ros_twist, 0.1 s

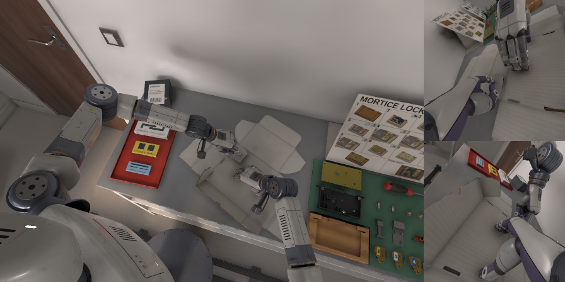R 507 -76 16, 2 2 -100, 3 100 2, 96, tips 15 -8 123, 21 106 124, 5 104 126, -13 107 122, -28 104 102. L 563 86 17, 0 -1 -100, -66 75 -1, 0, tips 32 -78 95, 30 -111 121, 5 -40 64, -10 -38 59, -22 -37 54. Base. Camera 246 -159 946, 31 31 -90, 65 -76 -4

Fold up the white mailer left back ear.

right_twist: {linear: {x: 0.000, y: 0.000, z: 0.000}, angular: {x: 0.00, y: 0.00, z: 0.00}}
right_gripper: {position: 0.096}
right_thumb: {thumb_x: 0.000, thumb_y: 0.000, thumb_z: 0.000}
right_index: {index_x: 0.000, index_y: 0.000, index_z: 0.000}
right_middle: {middle_x: -0.001, middle_y: 0.013, middle_z: -0.002}
right_ring: {ring_x: 0.000, ring_y: 0.000, ring_z: 0.000}
right_little: {little_x: 0.000, little_y: 0.000, little_z: 0.000}
left_twist: {linear: {x: 0.000, y: 0.091, z: 0.109}, angular: {x: 0.00, y: 0.00, z: 0.00}}
left_gripper: {position: 0.000}
left_thumb: {thumb_x: 0.000, thumb_y: 0.000, thumb_z: 0.000}
left_index: {index_x: 0.000, index_y: 0.000, index_z: 0.000}
left_middle: {middle_x: 0.000, middle_y: 0.000, middle_z: 0.000}
left_ring: {ring_x: 0.000, ring_y: 0.000, ring_z: 0.000}
left_little: {little_x: 0.000, little_y: 0.000, little_z: 0.000}
cmd_vel: {linear: {x: 0.000, y: 0.000}, angular: {z: 0.00}}
